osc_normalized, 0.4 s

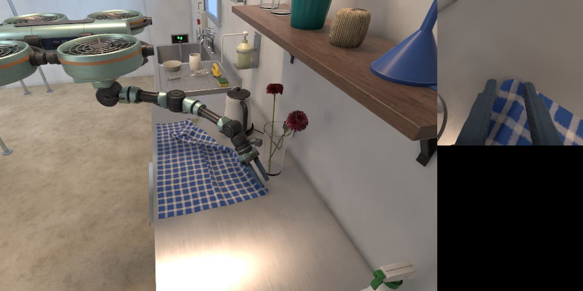R 639 -453 47, 39 -57 -72, -82 -57 1, 33. Camera 310 -1120 784, 17 77 -61, 98 -22 -1

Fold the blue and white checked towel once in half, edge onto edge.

[0.007, 0.042, -0.124, 0.029, 0.031, 0.027, 0.19]
